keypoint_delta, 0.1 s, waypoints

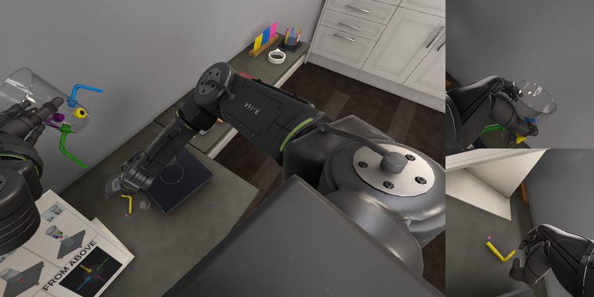R -310 651 284, -7 96 27, -98 -2 -20, 9, tips 14 24 90, 15 55 92, 5 36 62, -8 34 55, -18 33 50. L -300 250 262, 17 10 98, 95 -28 -14, 57, tips 14 0 105, 18 -70 106, 3 -70 106, -10 -67 102, -23 -69 92. Base. Head -41 54. Camera 702, 0 81 58, 100 0 0

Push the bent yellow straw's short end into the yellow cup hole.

R496516499500499501508501503t500500500i500500500m500500500r500500500l500500500 L495501495482511504509500497t501459494i499523495m500510498r500504500l500500500 B500501500 E501500
